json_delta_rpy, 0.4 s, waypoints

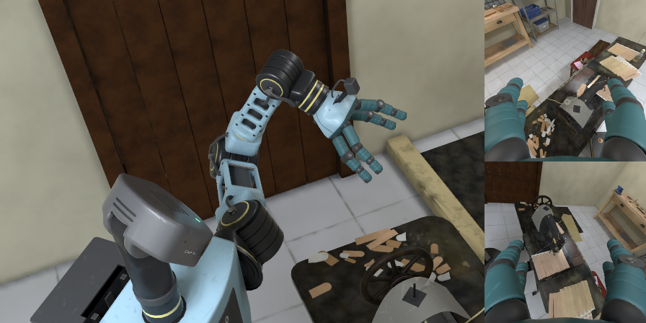R 512 -68 1262, -8 87 -49, 88 30 37, 112, tips 19 -66 131, 19 66 131, -19 66 131, -19 -66 131. L 246 444 1331, 82 4 -57, 0 -100 -8, 112, tips 19 66 131, 19 -66 131, -19 -66 131, -19 66 131. Camera 580 -482 2226, -42 61 -67, 88 44 -15

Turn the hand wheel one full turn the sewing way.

{"right": {"position": {"x": 0.5, "y": 1.0, "z": -0.4}}, "left": {"position": {"x": 47.3, "y": 27.0, "z": -105.3}, "rotation": {"roll": -21.5, "pitch": 16.3, "yaw": -5.3}}}
